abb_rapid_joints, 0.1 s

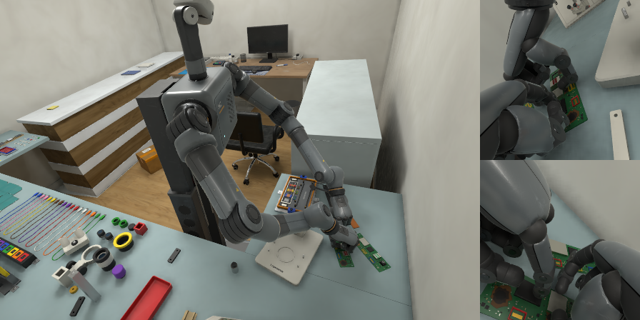R joints 36 44 -83 82 3 -43 93, 555 -162 3, 1 -1 -100, 100 -1 1, 8, tips 17 29 108, 25 62 109, 6 45 63, -14 42 57. L joints 46 19 -77 62 84 -22 -38, 545 -69 3, 5 -14 -99, -31 94 -15, 0, tips 35 -77 94, 29 -110 121, 6 -40 64, -13 -37 59. Torso joints 792. Base. Camera 386 -788 877, -24 78 -58, 97 20 -12
T_ROB_R: MoveAbsJ [35.8,43.9,-83.1,82.2,2.6,-42.5,93.1], vmax, fine, tool0;
T_ROB_R: g_MoveTo 8.0;
T_ROB_R: Set_thumb [16.9,28.8,107.7];
T_ROB_R: Set_index [25.3,61.6,109.3];
T_ROB_R: Set_middle [5.6,45.0,63.4];
T_ROB_R: Set_ring [-13.5,42.3,56.8];
T_ROB_L: MoveAbsJ [46.4,18.7,-77.1,62.2,84.5,-22.2,-37.6], vmax, fine, tool0;
T_ROB_L: g_MoveTo 0.0;
T_ROB_L: Set_thumb [35.1,-77.3,94.3];
T_ROB_L: Set_index [29.5,-109.7,120.6];
T_ROB_L: Set_middle [5.6,-40.0,64.5];
T_ROB_L: Set_ring [-13.0,-37.4,59.3];
Set_torso [791.7];
Set_base [0.0,0.0,0.0];

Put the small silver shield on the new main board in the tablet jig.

T_ROB_R: MoveAbsJ [36.2,44.3,-83.0,83.1,3.6,-43.0,92.4], vmax, fine, tool0;
T_ROB_R: g_MoveTo 0.0;
T_ROB_R: Set_thumb [18.9,39.8,102.8];
T_ROB_R: Set_index [24.3,50.6,103.4];
T_ROB_R: Set_middle [5.6,45.0,63.3];
T_ROB_R: Set_ring [-13.4,42.6,57.3];
T_ROB_L: MoveAbsJ [47.2,16.3,-79.1,58.0,83.0,-24.0,-36.0], vmax, fine, tool0;
T_ROB_L: Set_thumb [35.2,-77.1,94.1];
T_ROB_L: Set_index [26.5,-84.1,125.8];
T_ROB_L: Set_middle [5.6,-40.0,64.4];
T_ROB_L: Set_ring [-12.8,-37.4,59.6];
Set_torso [790.8];
